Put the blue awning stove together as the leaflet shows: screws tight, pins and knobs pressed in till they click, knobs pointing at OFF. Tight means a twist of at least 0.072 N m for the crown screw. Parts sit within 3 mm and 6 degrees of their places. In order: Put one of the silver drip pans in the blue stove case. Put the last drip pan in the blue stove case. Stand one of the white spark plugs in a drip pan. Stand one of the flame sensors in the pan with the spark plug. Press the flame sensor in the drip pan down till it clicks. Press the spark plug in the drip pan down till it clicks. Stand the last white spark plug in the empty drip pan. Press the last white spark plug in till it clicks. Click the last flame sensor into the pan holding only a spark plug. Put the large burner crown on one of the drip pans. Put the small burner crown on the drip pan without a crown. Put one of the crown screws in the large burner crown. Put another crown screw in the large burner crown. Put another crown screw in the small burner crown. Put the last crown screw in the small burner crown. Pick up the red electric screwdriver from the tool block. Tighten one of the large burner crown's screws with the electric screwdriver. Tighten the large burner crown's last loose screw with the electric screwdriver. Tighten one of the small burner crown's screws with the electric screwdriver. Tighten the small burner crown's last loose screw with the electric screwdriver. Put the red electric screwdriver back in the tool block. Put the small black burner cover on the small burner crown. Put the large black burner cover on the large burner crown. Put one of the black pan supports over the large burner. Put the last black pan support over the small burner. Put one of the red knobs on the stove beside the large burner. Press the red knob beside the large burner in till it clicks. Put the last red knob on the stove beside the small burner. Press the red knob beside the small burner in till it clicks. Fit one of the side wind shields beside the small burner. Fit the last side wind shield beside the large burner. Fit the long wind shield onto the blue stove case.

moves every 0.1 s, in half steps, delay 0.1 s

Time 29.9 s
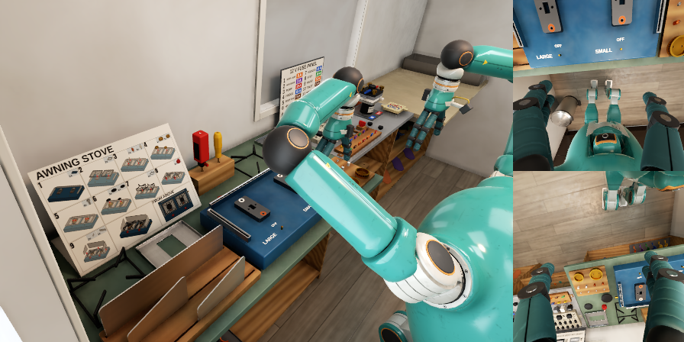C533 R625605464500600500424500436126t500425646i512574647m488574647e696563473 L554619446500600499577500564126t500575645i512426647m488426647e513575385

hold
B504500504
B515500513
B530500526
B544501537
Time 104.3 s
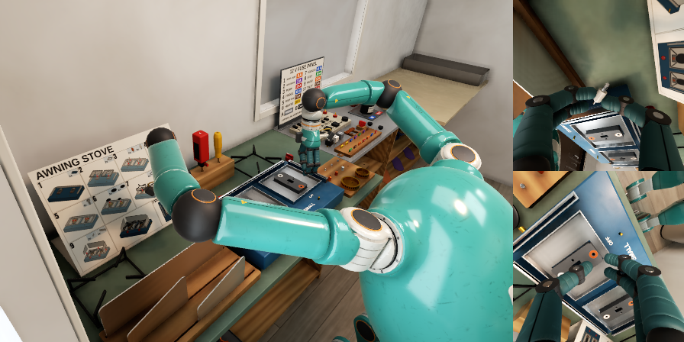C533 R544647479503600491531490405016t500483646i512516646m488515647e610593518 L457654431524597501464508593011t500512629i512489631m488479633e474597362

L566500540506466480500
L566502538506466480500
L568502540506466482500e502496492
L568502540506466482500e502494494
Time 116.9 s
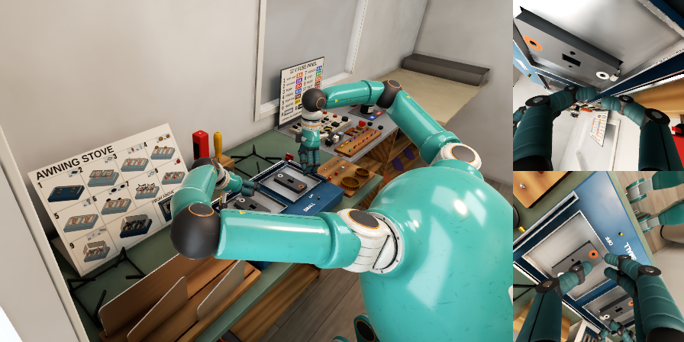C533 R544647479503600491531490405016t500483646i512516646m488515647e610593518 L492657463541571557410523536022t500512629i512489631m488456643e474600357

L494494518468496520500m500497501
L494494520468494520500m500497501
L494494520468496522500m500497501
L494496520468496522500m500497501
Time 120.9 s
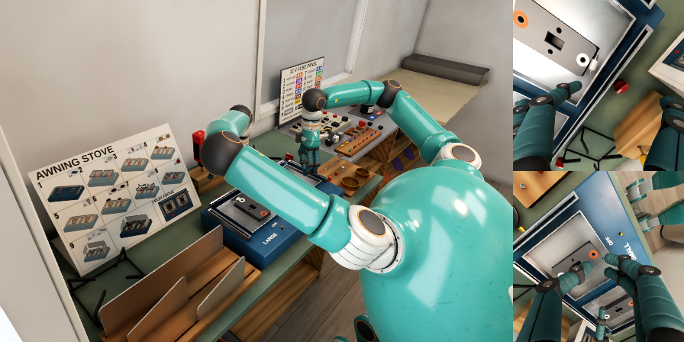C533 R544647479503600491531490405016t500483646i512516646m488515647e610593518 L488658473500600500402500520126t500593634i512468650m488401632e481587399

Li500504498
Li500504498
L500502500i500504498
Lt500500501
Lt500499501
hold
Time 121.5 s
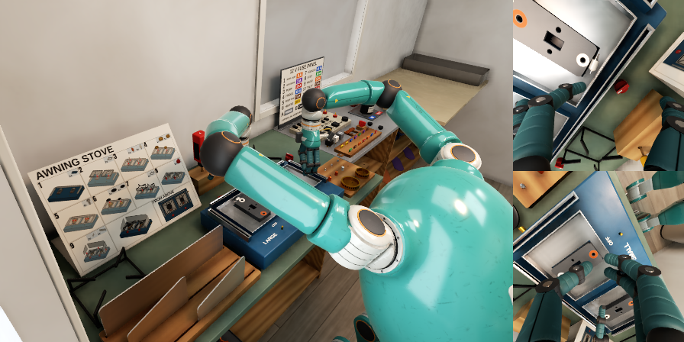C533 R544647479503600491531490405016t500483646i512516646m488515647e610593518 L488658473500600500402500520126t500594634i512475647m488401632e481587399

L498506498t500501499
L494516496t500501500
L490522494t500499500
L490518494t500499500
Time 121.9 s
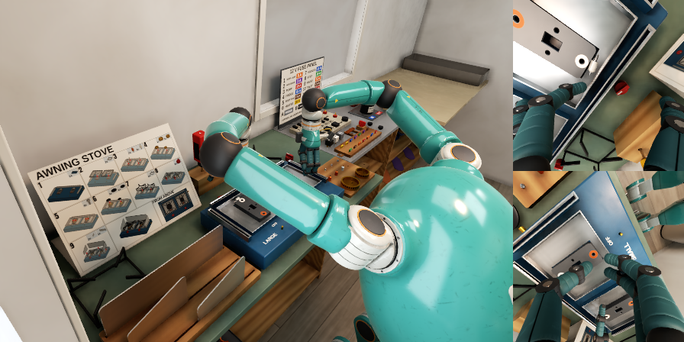C533 R544647479503600491531490405016t500483646i512516646m488515647e610593518 L488660473500600500402500520126t500594634i512475646m488401632e481587399

L490512490t500501499
L488506488t500499501
L488500486
L486498486t500499501
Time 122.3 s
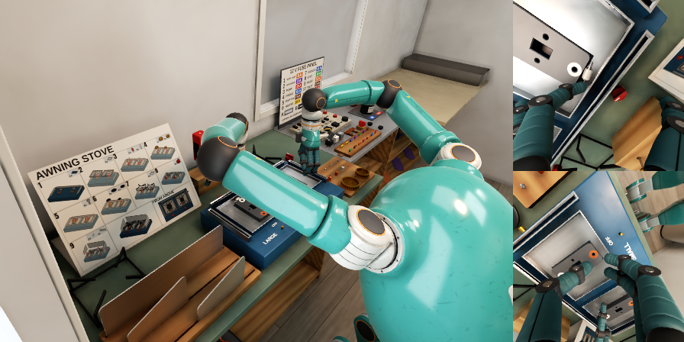C533 R544647479503600491531490405016t500483646i512516646m488515647e610593518 L485662470500600500402500521126t500593635i512475646m488401632e479589396

L486500486
L488500486
L488500486t500501499
L488500486
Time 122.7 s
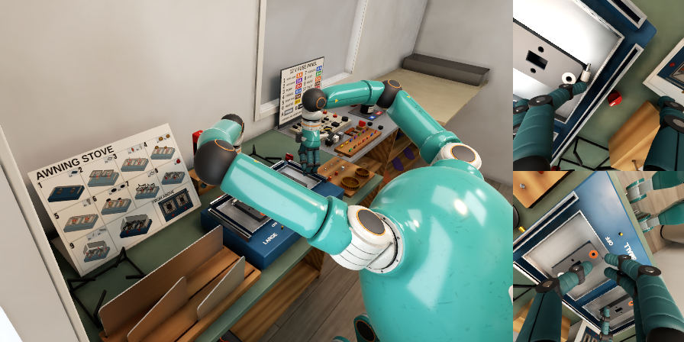C533 R544647479503600491531490405016t500483646i512516646m488515647e610593518 L482662468500600500402500520126t500592635i512475646m488401632e479589394

L486500486
L486500486t500499500
L486500486t500499501
L488500486t500499501
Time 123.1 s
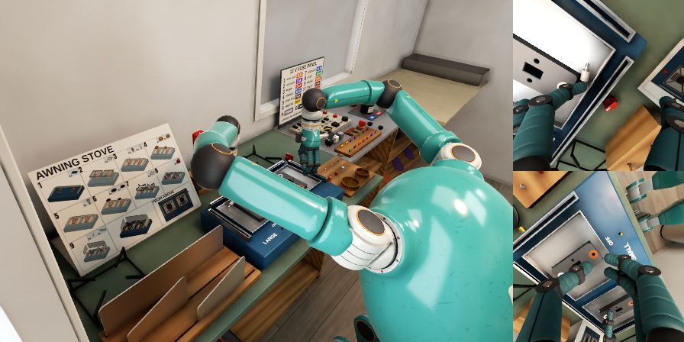C533 R544647479503600491531490405016t500483646i512516646m488515647e610593518 L480662464500600500402500520126t500593634i512475646m488401632e478589390

L492500490t500499501
L496502496t500500501
Lt500501500
L500500500t500501499
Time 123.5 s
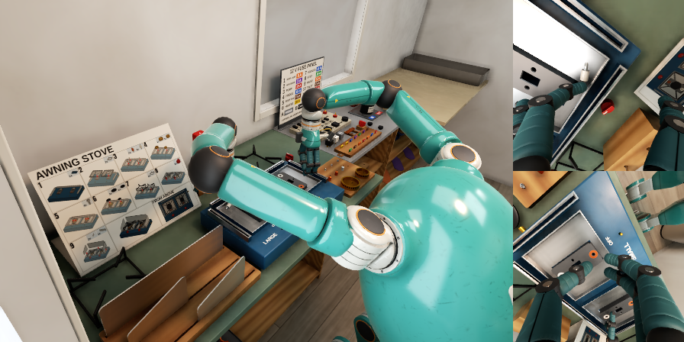C533 R544647479503600491531490405016t500483646i512516646m488515647e610593518 L478662462500600500402500520126t500592635i512475646m488401632e477590388

Lt500503498
hold
Lt500502499
L498500498t500501499
L496500494
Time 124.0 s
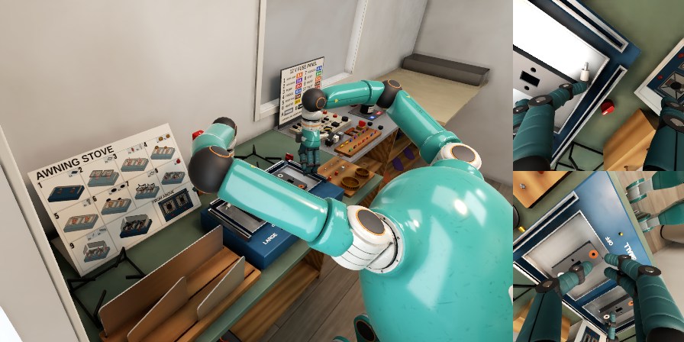C533 R544647479503600491531490405016t500483646i512516646m488515647e610593518 L478662462500600500402500520126t500596634i512475646m488401632e477590388

L494500490
L492500490t500499500
L494500492
Le502494498
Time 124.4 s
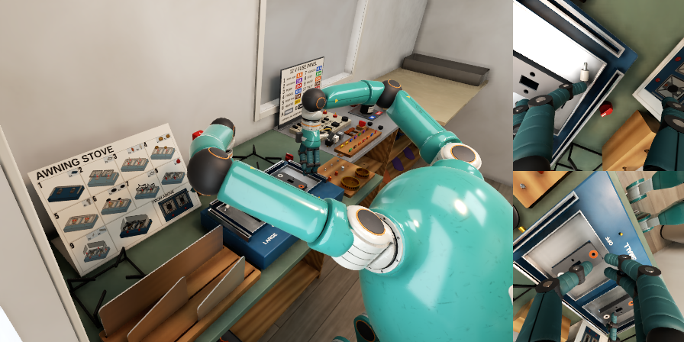C533 R544647479503600491531490405016t500483646i512516646m488515647e610593518 L476662461500600500402500520126t500596633i512475646m488401632e477590387

hold
Lt500499501
hold
hold
L496494498
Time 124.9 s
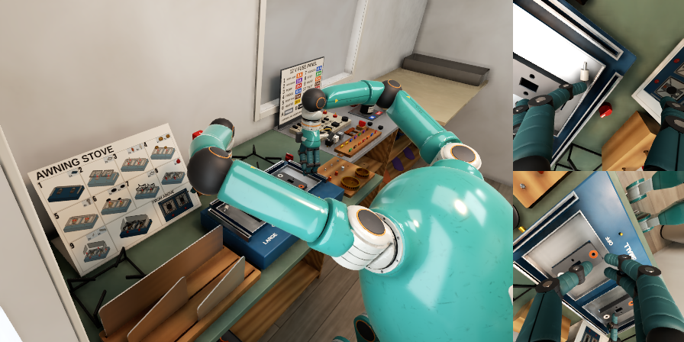C533 R544647479503600491531490405016t500483646i512516646m488515647e610593518 L476662460500600500402500520126t500594634i512475646m488401632e477589386

L492488494
L488492490
L486500486
L490506490
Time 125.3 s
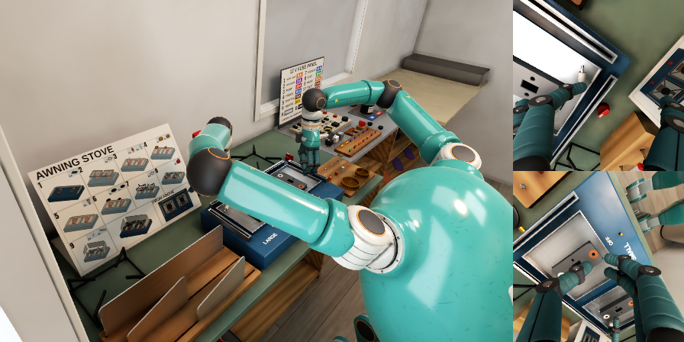C533 R544647479503600491531490405016t500483646i512516646m488515647e610593518 L474661459500600500402500520126t500594634i512475646m488401632e477589385

L496510496
L504508498
L510502498
L512498496
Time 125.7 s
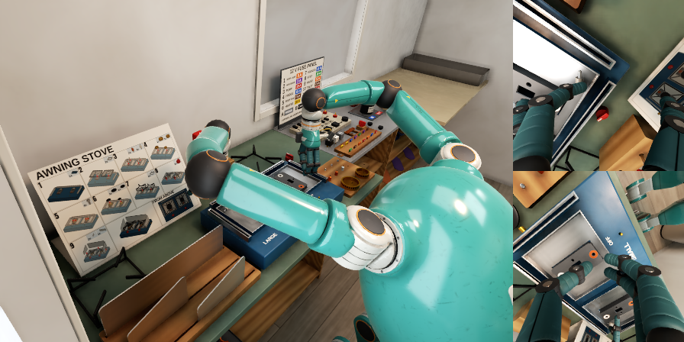C533 R544647479503600491531490405016t500483646i512516646m488515647e610593518 L474662457500600500402500521126t500594634i512476646m488401632e476589383

L512498496i500499501
L510498498
L510500498i500498502
L510502496i500497502
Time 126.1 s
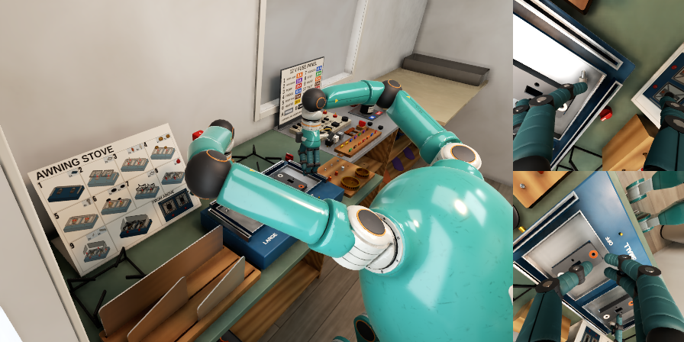C533 R544647479503600491531490405016t500483646i512516646m488515647e610593518 L476662457499600500402500520126t500594634i512476647m488401632e476589383

L512502496i500496501
L510504496
L508504498i500498499
L508500498i500501499
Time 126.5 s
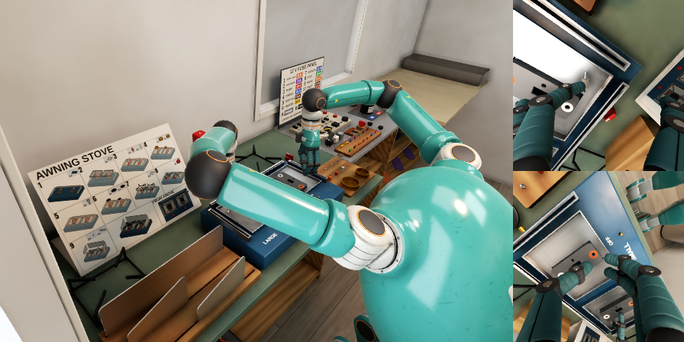C533 R544647479503600491531490405016t500483646i512516646m488515647e610593518 L478662456500600500402500520126t500594634i512473648m488401632e476589382

L508494498i500502499
L504488498
L502488500i500502500
L502492500t500501500
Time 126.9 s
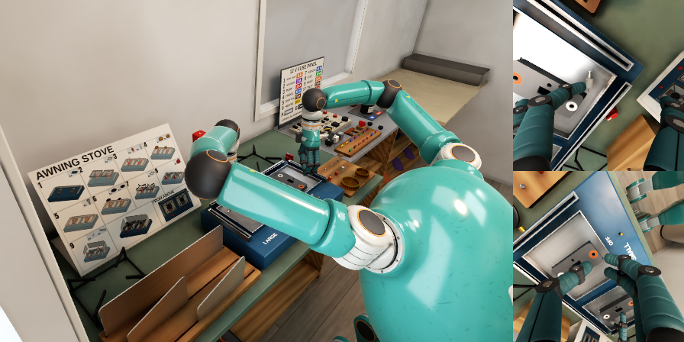C533 R544647479503600491531490405016t500483646i512516646m488515647e610593518 L480660456499600500402499520126t500594634i512474647m488401632e476588382

hold
L500500500t500501499
Lt500501499
hold
Lt500500499
Lt500485509i500507500
Lt500488508
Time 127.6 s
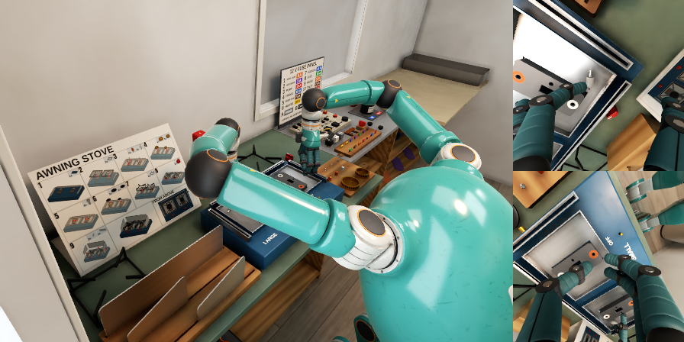C533 R544647479503600491531490405016t500483646i512516646m488515647e610593518 L480660456500600500402500520126t500595633i512476647m488401632e477588382

Lt500485509i500507500
Lt500485508
Lt500484507
Lt500484506
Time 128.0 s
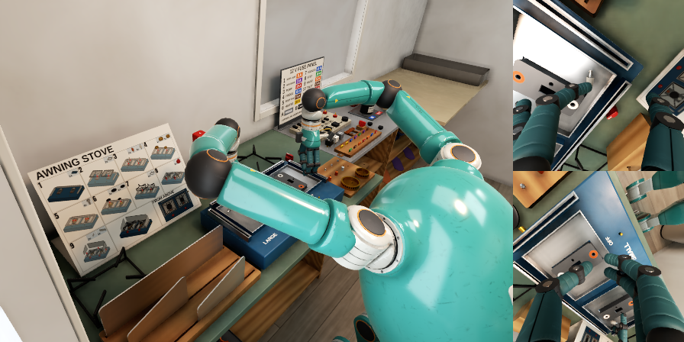C533 R544647479503600491531490405016t500483646i512516646m488515647e610593518 L480660456500600500402500520117t500576645i512483647m488401632e477588382

Lt500484505
Lt500484504
Lt500483504
Lt500483503
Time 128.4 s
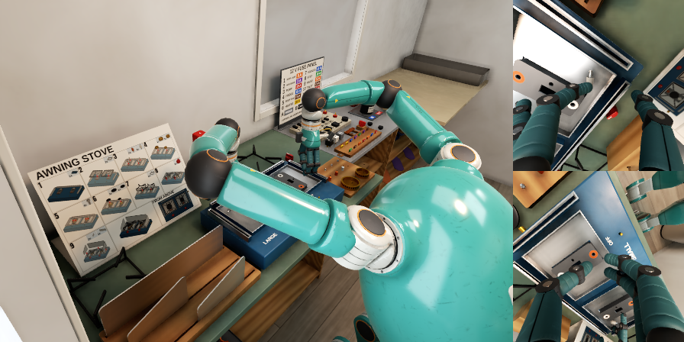C533 R544647479503600491531490405016t500483646i512516646m488515647e610593518 L480660456500600500402500520097t500557651i512483647m488401632e477588382

Lt500483502
Lt500484501
Lt500483500
Lt500483499
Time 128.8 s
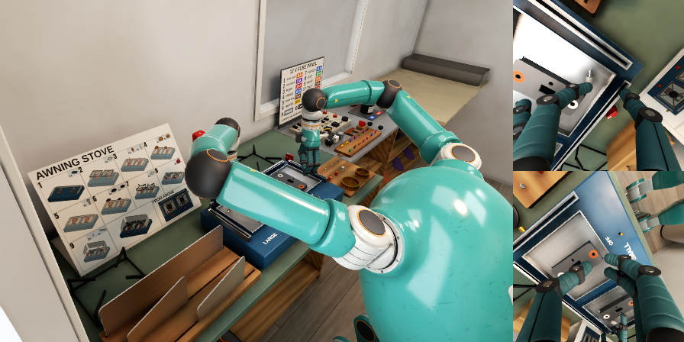C533 R544647479503600491531490405016t500483646i512516646m488515647e610593518 L480660456499600500402499520081t500540654i512483647m488401632e477588382

L504502498500490498500t500483499
L508500494500478498500t500482499
L512498490498470498500t500482498
L516498488498466498500t500482498e504488496
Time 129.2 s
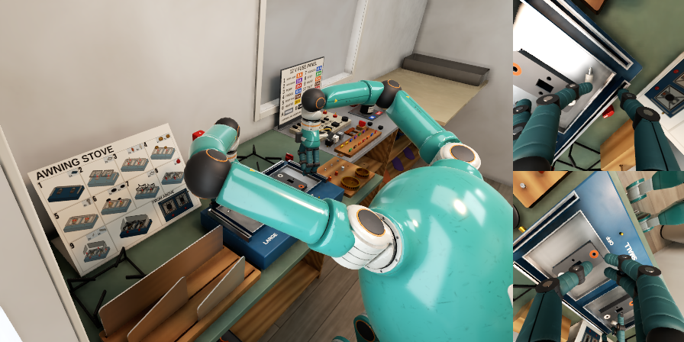C533 R544647480503600491530490405016t500483646i512516646m488515647e610593518 L480659456499600501401499511079t500538654i512483647m488401632e477587381

L518498484498464496500t500483498
L518496484496464496500t500484498
L518496486496466498500
L516496490498472498500t500484498
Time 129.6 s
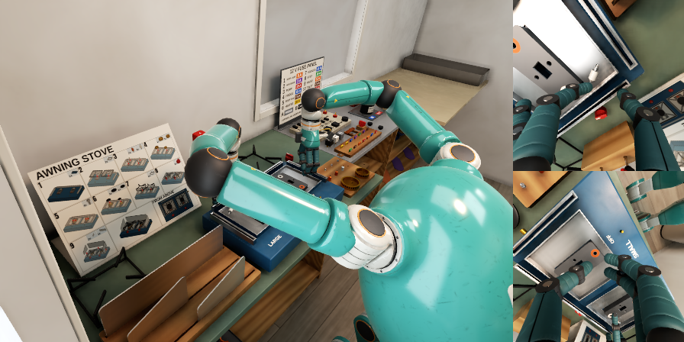C533 R544647479503600491531490405016t500483646i512516646m488515647e610593518 L481659455499600501401499487078t500537654i512483647m488401632e477586380

L514494492498482498500
Lt500483498
Lt500492498
L498502500t500499498
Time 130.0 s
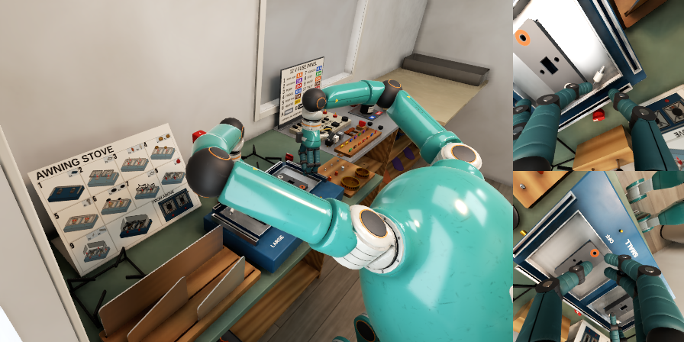C533 R545647479503600491531491405016t500483646i512516646m488515647e610593518 L483658454500600500403500477063t500522652i512483647m488401632e477585380

hold
Lt500500498
Lt500498497
Lt500497497
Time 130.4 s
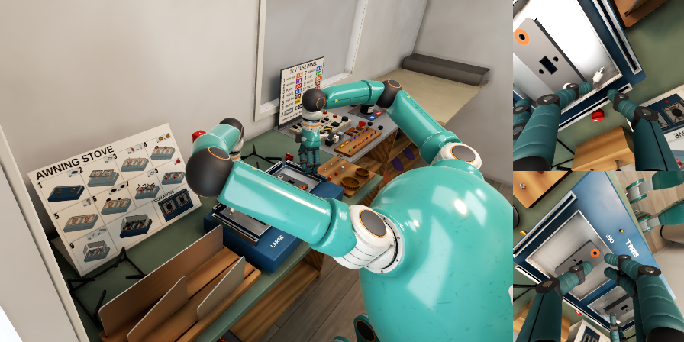C533 R544647479503600491531490405016t500483646i512516646m488515647e610593518 L483659454500600500403500477062t500521650i512483647m488401632e477585380

Lt500495497
hold
L502500500500500498500t500497498
L506500496502500490500
L512500490506500480500
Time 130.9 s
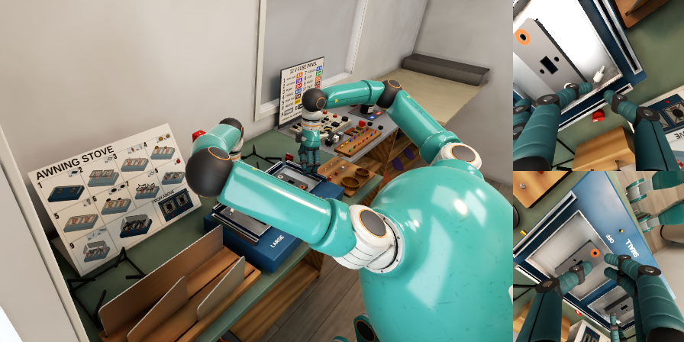C533 R544647479503600491531490405016t500483646i512516646m488515647e610593518 L484659453503600500403503476056t500516645i512483647m488401632e477586379

L514500488508500474500
L514502488506500474500
L510504492504500482500
L506508496502500490500
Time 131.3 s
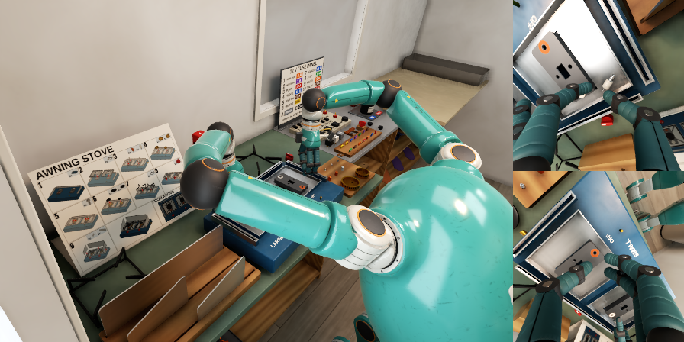C533 R544647479503600491531490405016t500483646i512516646m488515647e610593518 L486659451519598505405520477056t500515645i512483647m488401632e476588375

L506510498
L504508496
L506504494
L508500494
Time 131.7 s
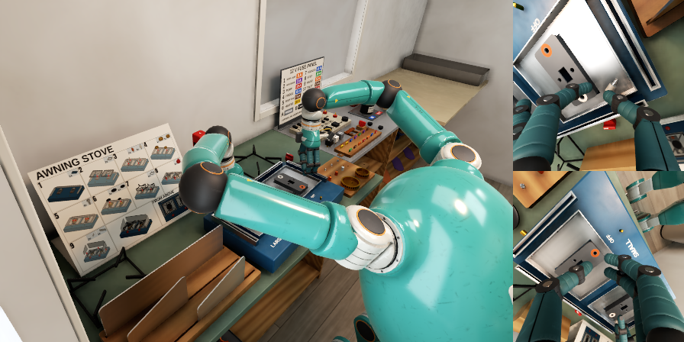C533 R544647479503600491531490405016t500483646i512516646m488515647e610593518 L488661450522597505405522477056t500515645i512483647m488401632e475590373

L510498494
L510498494
L510500492
L508500492
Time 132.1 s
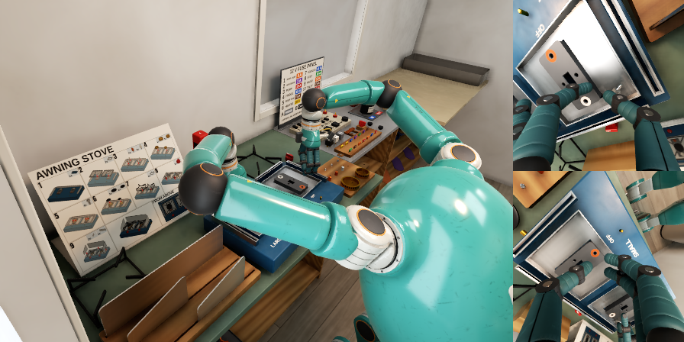C533 R544647479503600491531490405016t500483646i512516646m488515647e610593518 L490660449522597505405522477056t500515645i512483647m488401632e475590372

L508500492
L510500494
L510500494
L508500494
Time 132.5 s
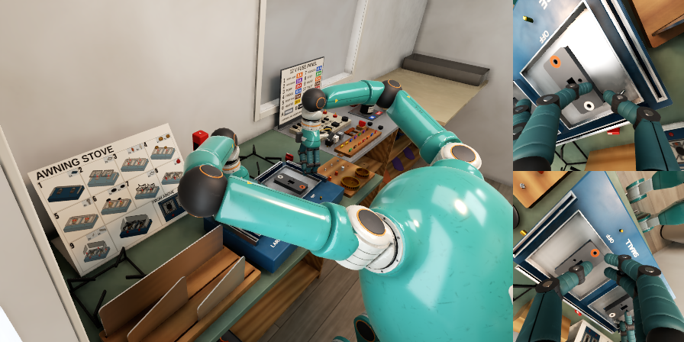C533 R544647479503600491531490405016t500483646i512516646m488515647e610593518 L492660447522597505405522477056t500515645i512483647m488401632e475589370

L506496494
L504492496
L500490498500500504500
L494492502498500508500
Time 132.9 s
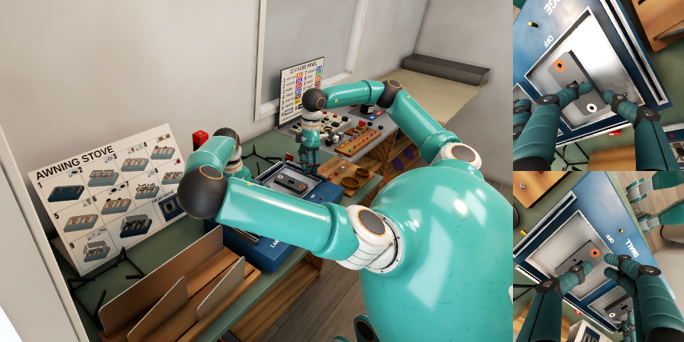C533 R544647479503600491531490405016t500483646i512516646m488515647e610593518 L493659446521598505405522477056t500515645i512483647m488401632e475589369

L484496504496498516500
L476500506494498522500e506484520
L474502506492498524500e508480526
L478502506494498522500e506486522
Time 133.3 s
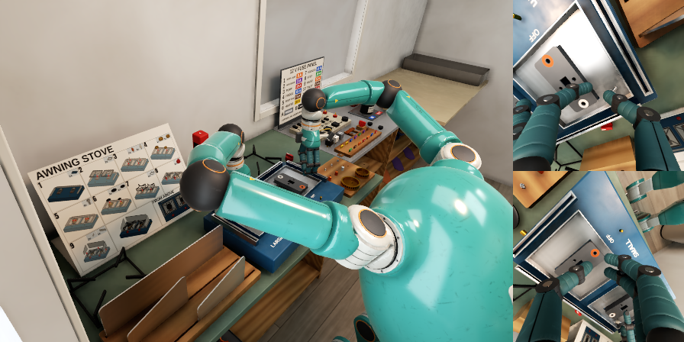C533 R544647479503600491531490405016t500483646i512516646m488515647e610593518 L489659447508600502403509475056t500515645i512483647m488401632e476587371

L488500504498498514500
hold
L500500500
hold
hold
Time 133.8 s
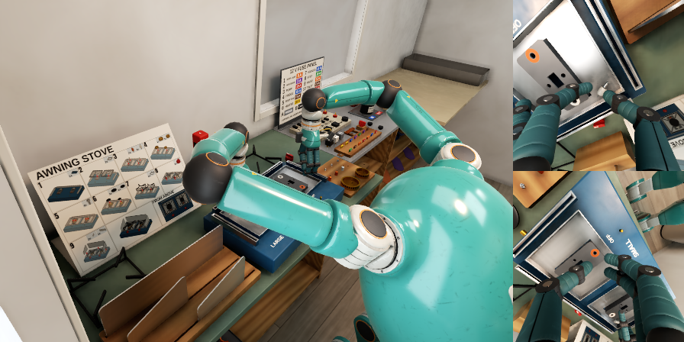C533 R544647479503600491531490405016t500483646i512516646m488515647e610593518 L486659448500600500403500474056t500515645i512483647m488401632e477585374

L498502504502502488500
L498502510504502478500
L496504512506502474500
L498504512508504474500
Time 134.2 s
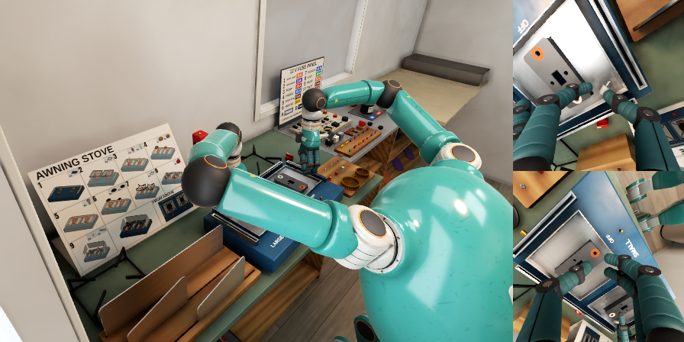C533 R544647479503600491531490405016t500483646i512516646m488515647e610593518 L486659449510599502404511475056t500515645i512483647m488401632e476587374

L498506506506502482500
L500508502502500492500
L502508500
L504506500
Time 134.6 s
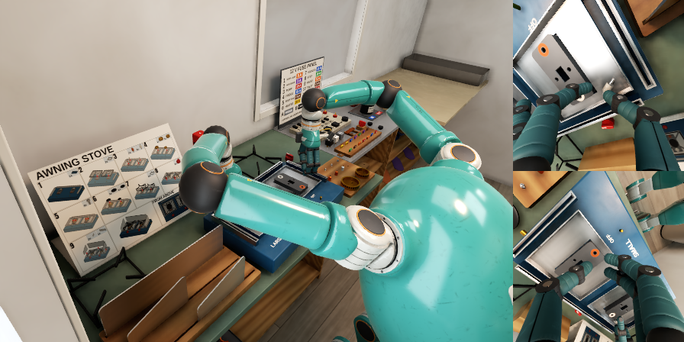C533 R544647479503600491531490405016t500483646i512516646m488515647e610593518 L486661451522597505405522477056t500515645i512483647m488401632e475590373

L506504496
L508502494t500501501
L510500492
L510500492t500503502
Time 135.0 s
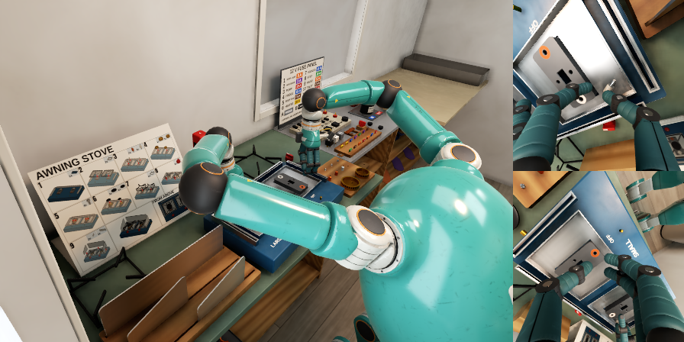C533 R544647479503600491531490405016t500483646i512516646m488515647e610593518 L488661450521598505405522477055t500514645i512483647m488401632e475590373

L510502492
L510502492t500504501
L508502490
L508502492
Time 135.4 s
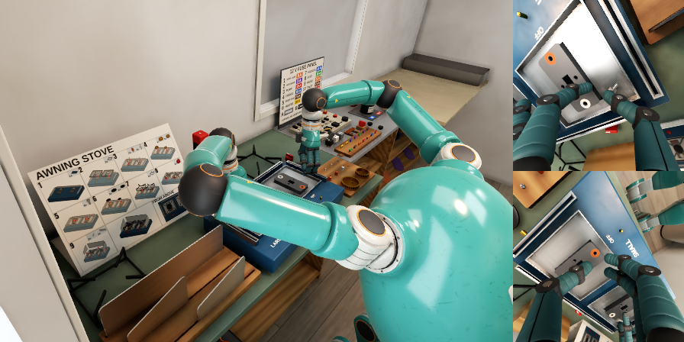C533 R544647479503600491531490405016t500483646i512516646m488515647e610593518 L490661448521598505405522477056t500515646i512483647m488401632e475589371

L510504492
L508502492t500502500
L506498494t500500499
L504492496t500499499
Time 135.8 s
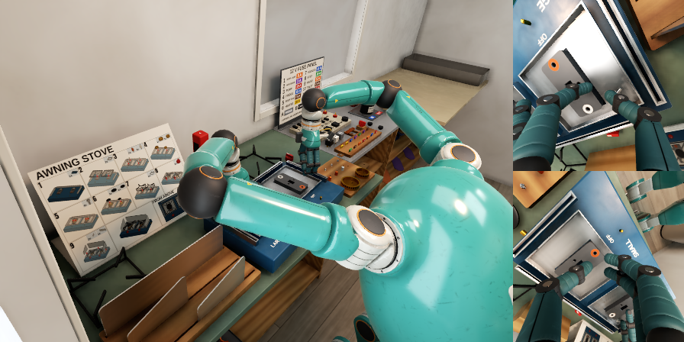C533 R544647479503600491531490405016t500483646i512516646m488515647e610593518 L492661446521598505405522477058t500518646i512483647m488401632e475590369

L502488500500500502500
L496488502498500506500t500499500
L486494506496498514500
L478498508494498524500
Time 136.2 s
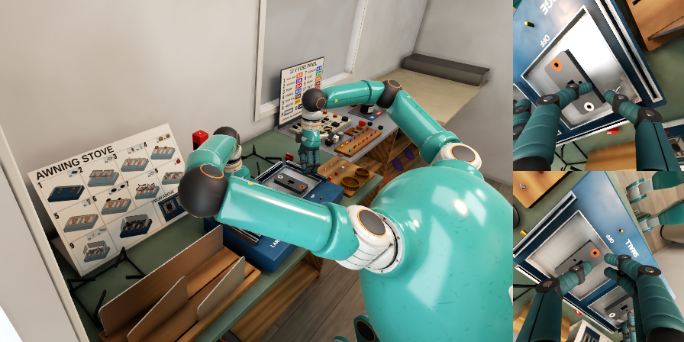C533 R544647479503600491531490405016t500483646i512516646m488515647e610593518 L491659446518598504405518477057t500517645i512483647m488401632e476589369

L476500508494498526500
L480498508494498522500
L488500502496498514500
hold
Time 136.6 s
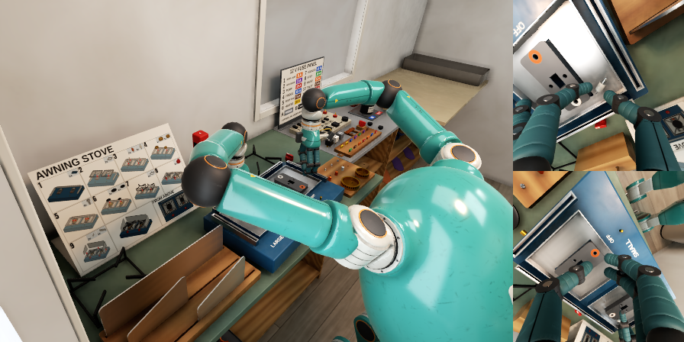C533 R544647479503600491531490405016t500483646i512516646m488515647e610593518 L486659448500600500403500475057t500516645i512484647m488401632e477586374

L500500500
hold
hold
L500510504500502500500
L500520506e500500510
